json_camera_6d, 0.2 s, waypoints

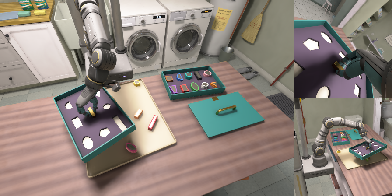R -218 53 568, -2 65 76, -78 46 -42, 9, tips 13 27 104, 20 49 105, 6 49 105. Base. Camera 1478, 2 -65 -76
{"arm": {"position": [-0.218, 0.053, 0.568], "rotation": [0.624, 0.603, -0.498, -0.781, 0.465, -0.417], "gripper": 0.009, "thumb": [0.013, 0.027, 0.104], "index": [0.020, 0.049, 0.105], "middle": [0.006, 0.049, 0.105]}, "base": [0.000, 0.000, 0.000]}

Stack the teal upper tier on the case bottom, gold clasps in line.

{"arm": {"position": [-0.176, 0.029, 0.581], "rotation": [0.693, 0.558, -0.457, -0.721, 0.519, -0.459], "gripper": 0.000, "thumb": [0.014, 0.042, 0.100], "index": [0.018, 0.043, 0.102], "middle": [0.005, 0.042, 0.102]}, "base": [0.000, 0.000, 0.000]}
